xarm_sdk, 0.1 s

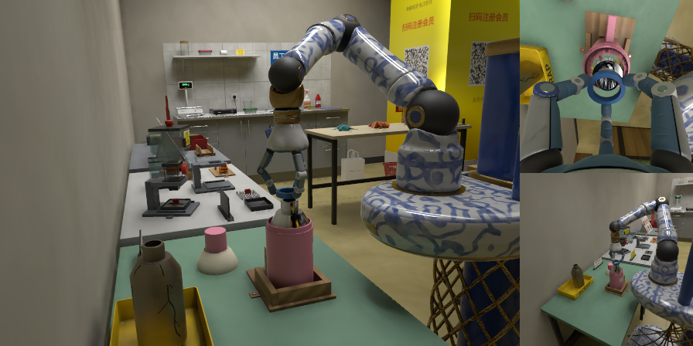R 391 -38 250, 0 0 -100, -95 32 0, 52, tips 0 -34 146, 30 17 146, -29 17 146. Base. Camera 630 756 475, -21 -95 -22, -97 22 -4
arm.set_servo_cartesian([390.5, -37.5, 250.0, -179.9, -0.1, -108.6])
arm.set_gripper_position(312)
arm.move_thumb(0.0, -34.2, 146.0)
arm.move_index(29.5, 17.2, 145.9)
arm.move_middle(-29.4, 16.9, 145.8)
base.move(0.0, 0.0, 0.0)

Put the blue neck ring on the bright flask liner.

arm.set_servo_cartesian([390.3, -38.1, 247.3, -179.9, -0.1, -108.6])
arm.set_gripper_position(223)
arm.move_thumb(0.0, -24.7, 143.4)
arm.move_index(17.1, 9.7, 141.8)
arm.move_middle(-17.4, 10.4, 142.0)
base.move(-0.1, 0.0, 0.0)
